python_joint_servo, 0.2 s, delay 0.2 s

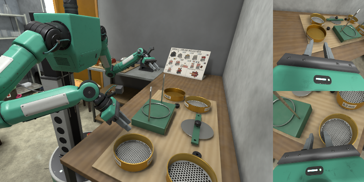R joints -15 57 1 132 -137 60 20, 480 -353 100, 64 19 -75, 29 -96 0, 34. L joints -1 29 11 126 -115 68 -21, 534 276 176, 67 -59 -45, -63 -77 8, 34. Torso joints 679. Base. Camera 610 -815 467, -19 89 -41, 98 22 3
right.servo_j([-0.258, 0.991, 0.019, 2.307, -2.399, 1.056, 0.344])
right.gripper.move(0.034)
left.servo_j([-0.016, 0.506, 0.189, 2.201, -1.999, 1.189, -0.374])
left.gripper.move(0.034)
torso.move(0.679)
base.move(0.000, 0.000, 0.000)

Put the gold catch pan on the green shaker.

right.servo_j([-0.261, 0.990, 0.019, 2.306, -2.401, 1.052, 0.342])
left.servo_j([0.192, 0.442, -0.127, 2.146, -2.299, 1.328, -0.220])
torso.move(0.680)
